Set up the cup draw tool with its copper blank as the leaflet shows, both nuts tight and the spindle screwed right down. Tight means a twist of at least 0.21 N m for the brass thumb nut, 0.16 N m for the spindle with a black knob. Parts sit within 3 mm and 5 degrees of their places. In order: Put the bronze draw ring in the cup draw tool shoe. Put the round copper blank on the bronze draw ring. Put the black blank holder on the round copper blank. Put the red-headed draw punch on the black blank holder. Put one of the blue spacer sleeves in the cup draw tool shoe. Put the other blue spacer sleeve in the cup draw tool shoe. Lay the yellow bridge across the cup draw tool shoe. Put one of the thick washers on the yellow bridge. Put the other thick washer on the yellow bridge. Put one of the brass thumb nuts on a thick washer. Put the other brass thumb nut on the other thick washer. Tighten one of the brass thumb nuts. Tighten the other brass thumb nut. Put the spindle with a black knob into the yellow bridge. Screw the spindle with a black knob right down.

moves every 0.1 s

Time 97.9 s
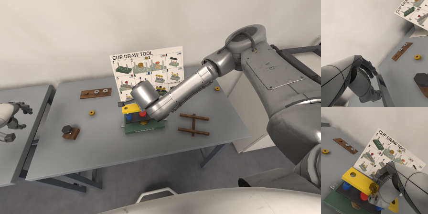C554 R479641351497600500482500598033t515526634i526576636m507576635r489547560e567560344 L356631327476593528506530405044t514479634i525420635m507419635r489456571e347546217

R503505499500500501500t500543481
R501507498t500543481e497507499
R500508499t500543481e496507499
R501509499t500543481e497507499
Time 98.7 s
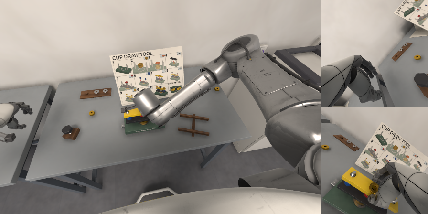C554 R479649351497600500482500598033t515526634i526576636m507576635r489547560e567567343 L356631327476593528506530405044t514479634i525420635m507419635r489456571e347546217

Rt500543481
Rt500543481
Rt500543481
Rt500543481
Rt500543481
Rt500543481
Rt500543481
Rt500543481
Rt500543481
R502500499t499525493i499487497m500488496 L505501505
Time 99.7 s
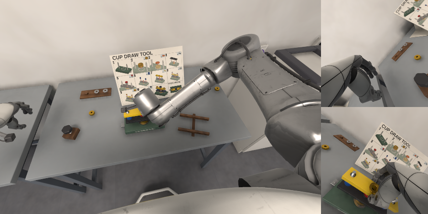C554 R479649351497600500482500598033t515526634i526576636m506576635r489547560e567567343 L356631327476593528506530405044t514480634i525420635m507419635r489456571e347545217

Rt500502500i500499500m500499500 L514505517501501500500
Rt500499500i500501500m500501500 L523509531502502500500
L528513540503502500500
Ri499500500 L531514544504503501500
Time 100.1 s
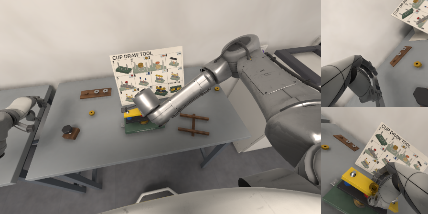C554 R479649351497600500482500598038t514524634i526578636m507578635r489547560e567567343 L365636341477592531503533406044t514479634i525420635m507419635r489456571e347557226

Rt500500499i500501500m500501500 L532514545504503501500e507540541
Rt500497500i500504500m500504500 L532514545503503500500e511537545
Rt499492500i500507500m500509500r500498505 L532514545502502500500e514535545
Rt499494500i500505500m500506500r500497507 L532514546501502499500e517531546
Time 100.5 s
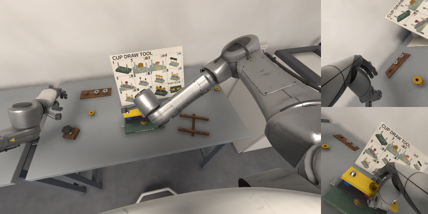C554 R479650351497600500482500598049t513519634i526583636m507585635r489546563e567567343 L378643360479591535500536407044t514479634i525420635m507419635r489456571e350572243

Rt500497500i500501500m500502500r500497507 L531514546498503498500e519523548
R501494499t500501500m500498500r500499505 L531513547495503497500e521513552
R501485499m500497500r500500504 L531513547492503495500
R505476500e504483502 L531512547489502494500
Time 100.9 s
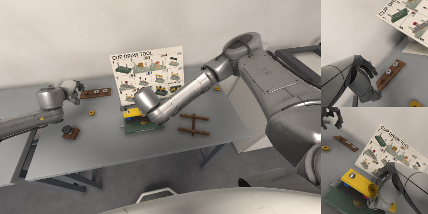C554 R479646351497600500482500598049t513518634i526583636m507583635r489544570e567565343 L391650380486595527498527404044t514480634i525420635m507419635r489456571e359578264

R513473503501498500500e513478501 L531512547487502494500
R524478507503496499500e523480499 L531512547487503494500
R538485512505495499500e537484495 L531512548487503494500
R548492516506494498500e546487491 L528513545488502494500
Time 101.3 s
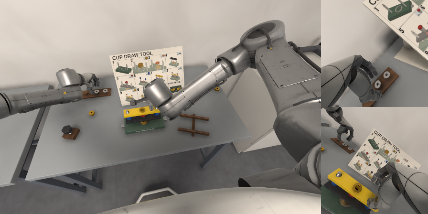C554 R491638355498600505477495597048t513518634i526583636m507583635r489544571e577557342 L404657399496600508495508400044t514479634i525420635m507419635r489456571e375574289

R551494517506493498500e549489487 L524514538490501495500
R551495516507493498500e549488484 L517515526494501497500
R550494516507493498500 L508513512
R549494515507493498500 L501510501500500500500
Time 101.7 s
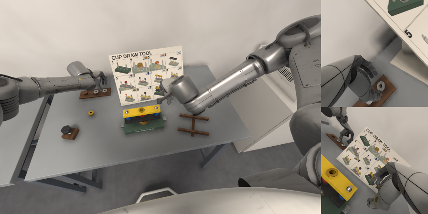C554 R511636362500599515466486593048t513518634i526583636m507583635r489544571e597552335 L409663408500600500494500400044t514479634i525420635m507419635r489456571e391572304

R549494515507493498500e547488475 L499505498
R549495516506493498500e544488473
R550495517506493498500e540488471
R550496517507493499500e538491469
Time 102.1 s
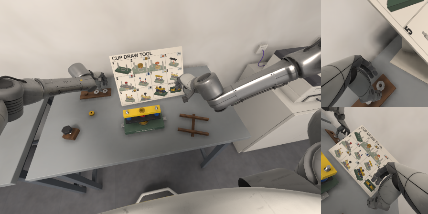C554 R532634370501597525456478587048t513518634i526583636m507583635r489544571e617547324 L409665409500600500494500400044t514479634i525420635m507419635r489456571e393574305

R550495516507493499500e534492468
R549494516506494498500
R546494515506494498500
R541496514506494499500
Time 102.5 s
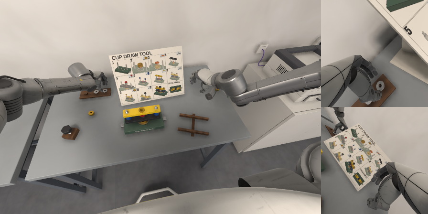C554 R550632377501595533448473581048t513518634i526583636m507583635r489544571e631544310 L409664409500600500494500400044t514479634i525420635m507419635r489456571e393573305

R533496511505495499500
R522497507
R509498503501499500500
R501499500
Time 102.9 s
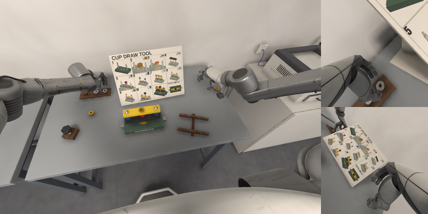C554 R560631381500593537444470577048t513518634i526583636m507583635r489544571e636544303 L409664409500600500494500400044t514479634i525420635m507419635r489456571e392574305

hold
hold
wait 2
R498499498 L499499496
L498499496
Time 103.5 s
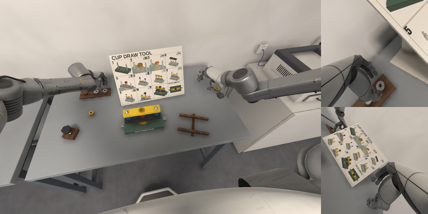C554 R560631381500593537444469577048t513518634i526583636m507583635r489544571e636544303 L409664409500600500494500400044t514479634i525420635m507419635r489456571e392573305

R498498499 L498499496
R498498499
hold
hold
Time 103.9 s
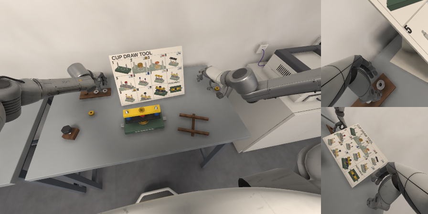C554 R559631381500593537444469577048t513518634i526583636m507583635r489544571e636544303 L408665408500600500494500400044t514479634i525420635m507419635r489456571e392573304

L499505498
L498515499
L498520499
L500518499
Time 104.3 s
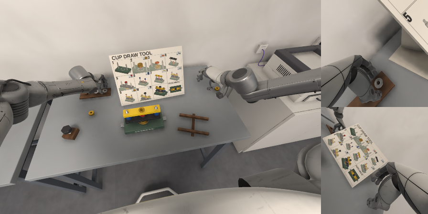C554 R559631381500593537444469577048t513518634i526583636m507583635r489544571e636544303 L408670408500600500494500400044t514479634i525420635m507419635r489456571e395577305

L500511498
L500505497
hold
hold
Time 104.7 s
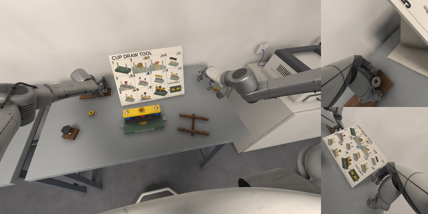C554 R559631381500593537444469577048t513518634i526583636m507583635r489544571e636544303 L408673409500600500494500400044t514479634i525420635m507419635r489456571e397580305

hold
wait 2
Lt500497500i500501500m500502500
Lt501495500i500504500m500505500
hold
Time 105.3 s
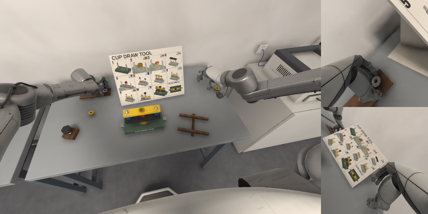C554 R559631381500593537444469577048t513518634i526583636m507583635r489544571e636544303 L408673409500600500494500400039t514478634i525422635m507423635r489456571e397580305

Lt501495500i500503500m500505500
L500499498t501495500i500503500m500505500
Lt501495500i500503500m500504500
Lt501494500i500499500m501500500
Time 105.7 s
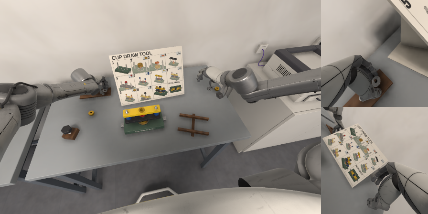C554 R559631381500593537444469577048t513518634i526583636m507583635r489544571e636544303 L408673409500600500494500400032t515474635i525425635m507427635r489456571e397580306

Lt501494500m500499500
Lt501494500
Lt501494500
Lt501494500
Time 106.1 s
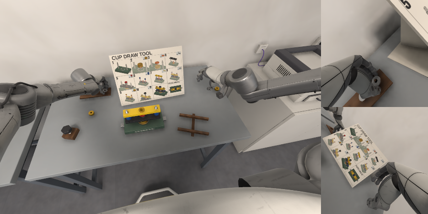C554 R559631381500593537444469577048t513518634i526583636m507583635r489544571e636544303 L408673409500600500494500400029t515469635i525423635m507426635r489456571e397580306

Lt501494500
Lt501493498i500502500m500503499
Lt501486495i500506499m500508497r500500497
Lt502479492i499510498m500512496
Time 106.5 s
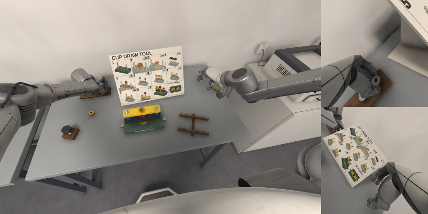C554 R559631381500593537444469577048t513518634i526583636m507583635r489544571e636544303 L408673409500600500494500400025t516465634i526423635m507427635r489456569e397580306

Lt502480493i499510498r500500497
L500497497t501481494i499510498r500500497
L500488497t501484495i499509498m500509497r500500497
L502477495t500489496m500502499r500500497
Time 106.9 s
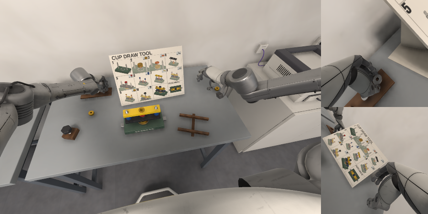C554 R559631380500593537444469577048t513518634i526583636m507583635r489544571e636544303 L408670408500600500494500400021t516464634i526423635m507431634r489456565e396579305

L508468488t500489496m500501500r500499497e479476495
L515465480500501500500t500486496i498510498m500502500r500499497
L522462473499503500500t501484495i498511498m500504499r500499497
L527463468499503499500t501482494i498512497m500505498r500499498
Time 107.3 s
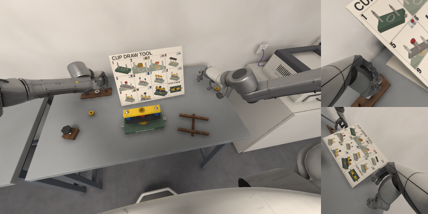C554 R559631380500593537444469577048t513518634i526583636m507583635r489544571e636544303 L414658402499600501492501400021t516464634i526423635m507431634r489455562e385569300

L530463467499503499500t501483494i498513497
L530463467499504499500t501482494i498514497m500506498r500498499
L531462467499504499500t501482494
L531464466499504499500t501482494e490475494
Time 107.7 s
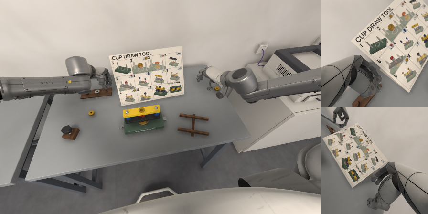C554 R559631381500593537444469577048t513518634i526583636m507583635r489544571e636544303 L428641387500600501487501401020t516464634i526423636m507432634r489453560e375560294

L534466467499504500500t501482494
L538471468499504500500t501482494
L543479470498505499500t501482494m500505499
L548486472498506499500t501482494
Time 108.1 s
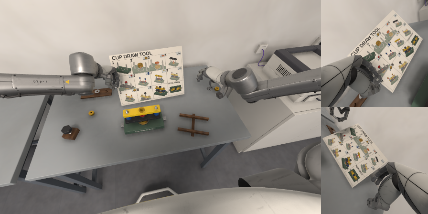C554 R559631381500593537444469577048t513518634i526583636m507583635r489544571e636544303 L442630377500600501482501402020t516464634i526423636m507432634r489453560e373553293

L552492475499507500500t501482494i498514496e517499517
Re497500504 L553497477499507500500t500482494m500505498e521502520
L553500477499507500500t500482494e525505521
L553499478500507500500t500481494e524507519
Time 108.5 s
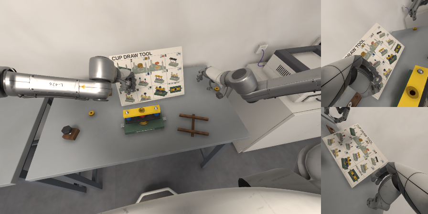C554 R559632381500593537444469577048t513518634i526583636m507583635r489544571e635544304 L466630366500600500472500404020t516464634i526424635m507432634r489453560e381555300

L552501477500506499500t500481494m500504498e527509520
L551499477499506499500t500481494i498513497
L550498478499507500500t500481494
L547500480500506500500t500484494i498512497m500502499
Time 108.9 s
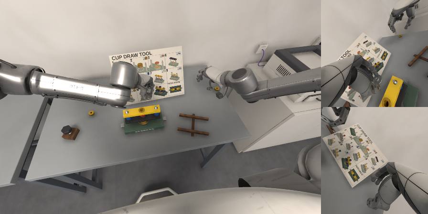C554 R559631381500593537444469577048t513518634i526583636m507583635r489544571e635543304 L488629357500600500463500407021t516464634i526424635m507432634r489453560e393557308

L536504485500504500500t500482494i498513497m500503499
L522508489500503499500t500484495i498512497m500503499
L509511494t500487496i498511498m500502500
L501512497t499488497m500501500e505509501
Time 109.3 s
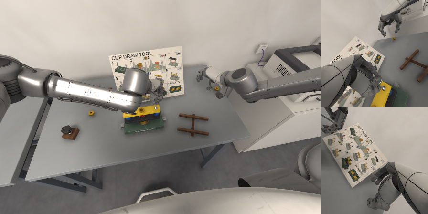C554 R559631381500593537444469577048t513518634i526583636m507583635r489544571e635543304 L496633353500600500460500409021t516464634i526423635m507431635r489453560e400562312

Lt499488496
L499502499t499487496m500502499
Lt499487496
Lt499487496
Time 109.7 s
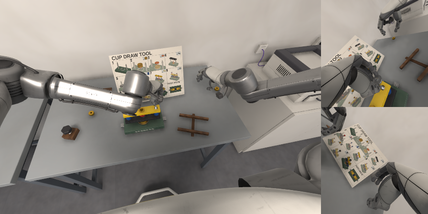C554 R559631381500593537444469577048t513518634i526583636m507583635r489544571e635543304 L496634354500600500460500409021t516464634i526423636m507431634r489453560e400563312

Lt499487496
Lt499487496
Lt499487496
Lt499487496
Lt499487496
Lt499488496i498511497
Lt499488496m500501500
Lt499487496
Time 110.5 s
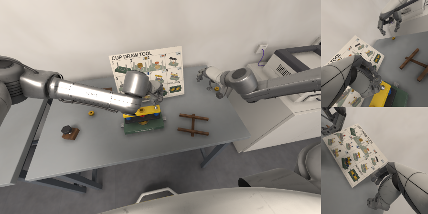C554 R559631381500593537444469577048t513518634i526583636m507583635r489544571e635543304 L496634354500600500460500409022t516465634i525424635m507431634r489453560e400563312

L499499499t499487496
L498499500t499487496
Lt499487496
Lt499487496
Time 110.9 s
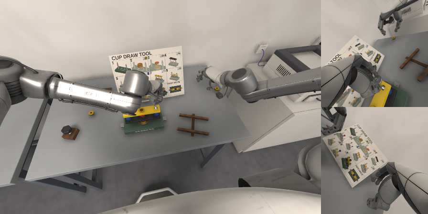C554 R559631381500593537444469577048t513518634i526583636m507583635r489544571e635543304 L496634354500600500460500409022t516465634i525424635m506431635r489453560e400563311

Lt498487496
Lt498487496
L498499498501500500500t498487496
L495500498503500500500t498487496
L493500498504500500500t498487496
L492501498504500500500t498487496
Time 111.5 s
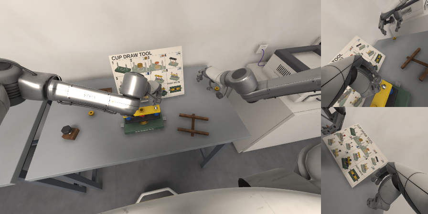C554 R559631381500593537444469577048t513518634i526583636m507583635r489544571e635543304 L495634354500600503460503409022t516465634i525424635m506431635r489453560e398564310

L494505498t498487496
L496513498t498487496
L498517499t498487496
L499517499t498488496
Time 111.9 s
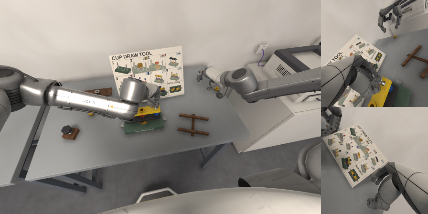C554 R559631381500593537444469577048t513518634i526583636m507583635r489544571e635543304 L493639354500600505460504409022t516465634i525424635m506431635r489453560e397569309

L500513498501500500500t498488496e503510499
L499510498t498488496e503506500
L499507499t498487496
L499507499t497487497
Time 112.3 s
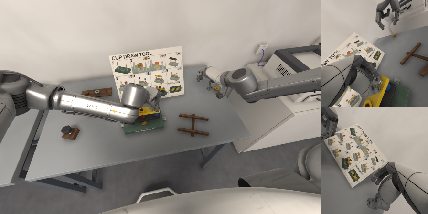C554 R559631381500593537444469577048t513518634i526583636m507583635r489544571e635544304 L493644354500600505460505409022t516465634i525424635m507431635r489453560e398572309

L499505499t497488496
Lt497486496
Lt498484495i499512497m500503499
Lt498482494i499513496
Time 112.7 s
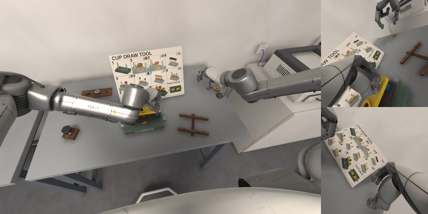C554 R559631381500593537444469577048t513518634i526583636m507583635r489544571e635544304 L493645354500600505460505409022t516465634i525424635m507431635r489453560e398573309

Lt498481494m500504499
Lt498481494i498514497
Lt498481494i498514497
Lt498481494
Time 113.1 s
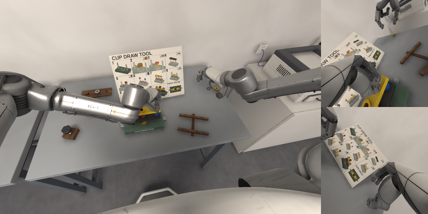C554 R559631381500593537444469577048t513518634i526583636m507583635r489544571e635544304 L493645354500600505460505409021t516464634i526424635m506432635r489453560e398572309

Lt498481493
Lt498481493
L499499499t498482494
Lt498482494
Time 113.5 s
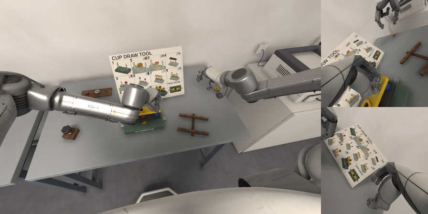C554 R559631381500593537444469577048t513518634i526583636m507583635r489544571e635544304 L493645354500600505460505409021t516464634i526424635m506432635r489453560e398572309

Lt497482494
Lt497482494
Lt497482494
Lt498490497i498508498m500502499
Lt500499500i500501500m500501500
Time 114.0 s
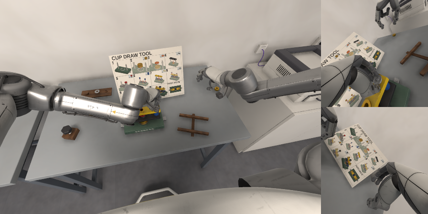C554 R559631381500593537444469577048t513518634i526583636m507583635r489544571e635543304 L493645354500600505460505409021t516464634i526424635m506432635r489453560e398572309

Lt500501500i500499500m500499500
hold
Lt500501500i500499500m500499500
Lm500499500
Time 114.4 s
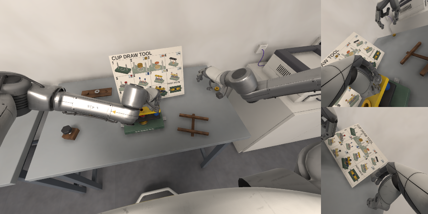C554 R559631381500593537444469577048t513518634i526583636m507583635r489544571e635543304 L493645354500600505460505409024t516466634i526422635m507430635r489453560e398572309

Lt499505500i500496500m500495500
Lt498513500i500492500m500491500r500502505
Lt497516499i499493500m500491500r500503507
Lt498515499r500503507
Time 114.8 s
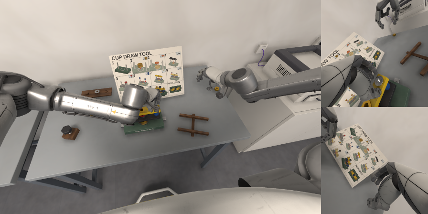C554 R559631381500593537444469577048t513518634i526583636m507583635r489544571e635543304 L493645354500600505460505409043t514477634i526414635m507422635r489455565e398572309

Lt499504500i499500500r500501505
Lt500498501i500502500r500500504
Li500503500r500500503
Li500503500
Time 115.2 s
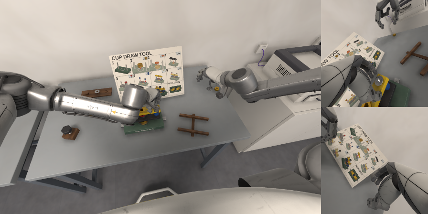C554 R559631381500593537444469577048t513518634i526583636m507583635r489544571e635543304 L493645354500600506460505409047t514480634i526416635m507419635r489456571e398573309

Lt500499500i500503500
Li500503500
L499495499
L499486499
L492480502501499500500
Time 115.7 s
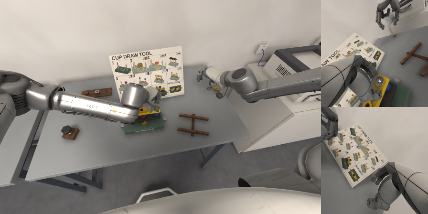C554 R559631381500593537444469577048t513518634i526583636m507583635r489544571e635543304 L493643354500600506460505409044t514479634i526419636m507419635r489456571e398571309

L479480508502497499500
L467485515503495499500e478487490
L457492520504494499500
L452497523505494499500
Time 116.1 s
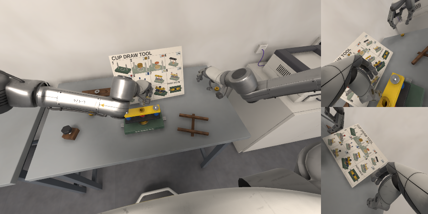C554 R559631381500593537444469577048t513518634i526583636m507583635r489544571e635544304 L481637360501600510466509407044t514479634i526419636m507419635r489456571e389566305

L451500523506494499500
L451500523506493499500e476500481
L451500523505493499500
L451500523505493499500
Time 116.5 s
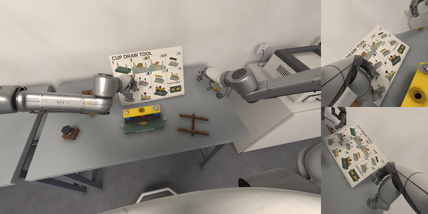C554 R559631381500593537444469577048t513518634i526583636m507583635r489544571e635544304 L461637371501599517475517405044t514479634i526419636m507419635r489456571e379566296

L452502523504493499500
L451505523503493500500
L452509523501494500500e492500492
L454512523499494499500
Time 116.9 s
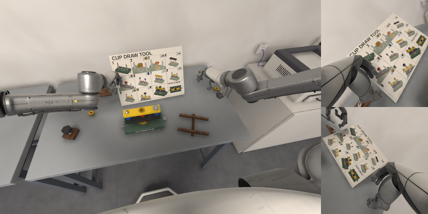C554 R559631381500593537444469577048t513518634i526583636m507583635r489544571e636544304 L441639381500598520484520403044t514479634i526419636m507419635r489456571e373567290

L454515524496493499500
L454517523495493499500
L455518523495494500500
L455518523495494500500e511497512
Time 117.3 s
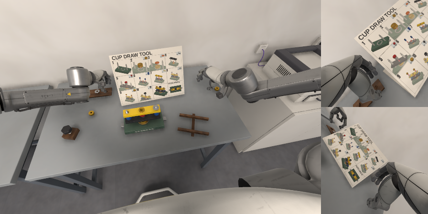C554 R559631381500593537444469577048t513518634i526583636m507583635r489544571e636543304 L422647391500599513493513401044t514479634i526419635m507419635r489456571e373567291

L456518523494494500500
L456518523494494500500
L456519523494493500500
L460519521495494500500
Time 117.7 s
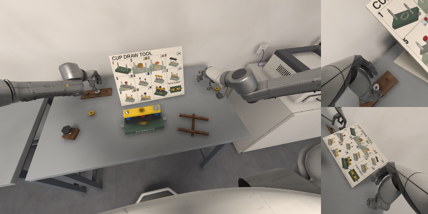C554 R559631381500593537444469577048t513518634i526583636m507583635r489544571e636544304 L403656401500600504502504400044t514479634i526419636m507419635r489456571e380565298

L468520517497495500500
L479520510498497500500
L490516504
L498511500
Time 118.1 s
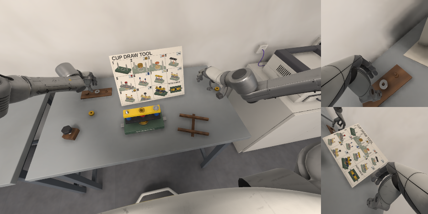C554 R559631380500593537444470577048t513518634i526583636m507583635r489544571e636544303 L393664407501600500506500400044t514479634i526419636m507419635r489456571e389569303

hold
hold
hold
L500500497
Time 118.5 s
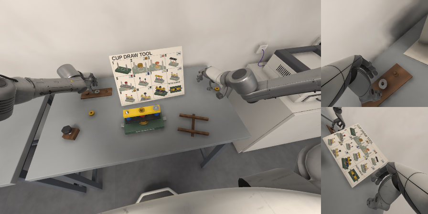C554 R559631381500593537444469577048t513518634i526583636m507583635r489544571e636544303 L393665407500600500506500400044t514479634i526419636m507419635r489456571e390571304

hold
hold
hold
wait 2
L501498496
